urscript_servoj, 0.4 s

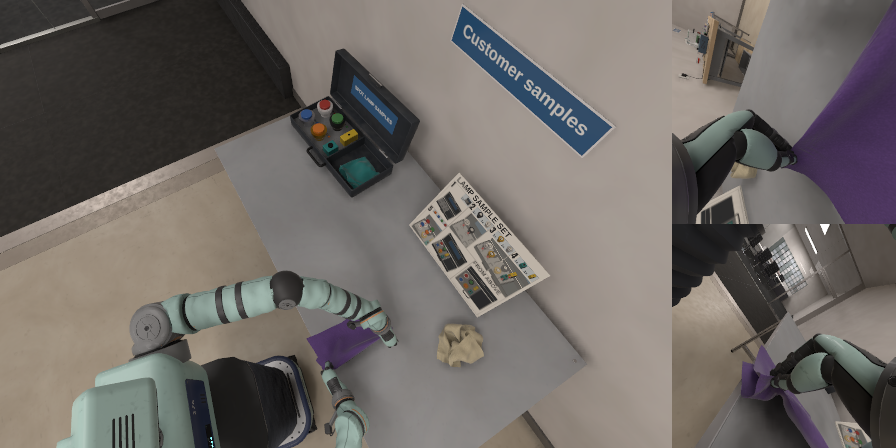R joints 37 33 -49 100 102 -59 -47, 390 15 58, 12 37 -92, -22 91 34, 0, tips 12 35 105, 19 42 106, 3 42 105. L joints 103 17 -141 59 -6 19 94, 611 53 58, 28 25 -93, -22 96 19, 0, tips 12 -34 105, 14 -45 106, 3 -45 105. Torso joints 294. Base. Camera 413 -33 1207, 14 41 -90, 94 -35 -2
servoj([0.6530, 0.5779, -0.8473, 1.7445, 1.7859, -1.0241, -0.8147]) # right
rq_move(255) # right
set_thumb([0.012, 0.035, 0.105]) # right
set_index([0.019, 0.042, 0.106]) # right
set_middle([0.003, 0.042, 0.105]) # right
servoj([1.8050, 0.3026, -2.4626, 1.0310, -0.1028, 0.3318, 1.6413]) # left
rq_move(255) # left
set_thumb([0.012, -0.034, 0.105]) # left
set_index([0.014, -0.045, 0.106]) # left
set_middle([0.003, -0.045, 0.105]) # left
set_torso([0.294])
set_base([0.000, 0.000, 0.0000])

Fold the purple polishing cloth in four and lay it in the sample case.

servoj([0.5557, 0.5774, -0.7646, 1.6402, 2.0087, -1.0695, -1.1034]) # right
set_thumb([0.015, 0.054, 0.097]) # right
set_index([0.016, 0.030, 0.100]) # right
set_middle([0.004, 0.037, 0.102]) # right
servoj([1.7565, 0.1708, -2.5054, 0.8678, -0.2270, 0.3908, 1.8081]) # left
set_thumb([0.015, -0.051, 0.098]) # left
set_index([0.016, -0.031, 0.100]) # left
set_middle([0.004, -0.039, 0.103]) # left
set_base([0.000, 0.000, -0.0001])
